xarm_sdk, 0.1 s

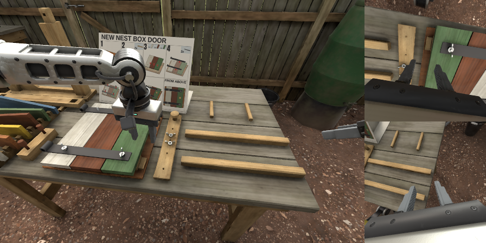R 459 -295 161, 53 31 -79, 50 -87 -1, 44. L 402 192 94, 1 2 -100, -2 100 2, 46. Base. Head 12 42. Camera 122 17 435, 73 16 -67, 21 -98 0
right.set_servo_cartesian([459.5, -294.9, 160.7, -179.6, -38.2, 29.8])
right.set_gripper_position(343)
left.set_servo_cartesian([402.4, 191.8, 94.3, 178.6, 0.3, -179.1])
left.set_gripper_position(354)
base.move(0.0, 0.0, 0.0)
head.move(12.1, 42.0)

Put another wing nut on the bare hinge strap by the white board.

right.set_servo_cartesian([459.5, -294.9, 160.6, -179.6, -38.2, 29.9])
left.set_servo_cartesian([430.3, 157.3, 85.5, 178.6, 0.6, -174.2])
base.move(0.1, 0.1, 0.0)
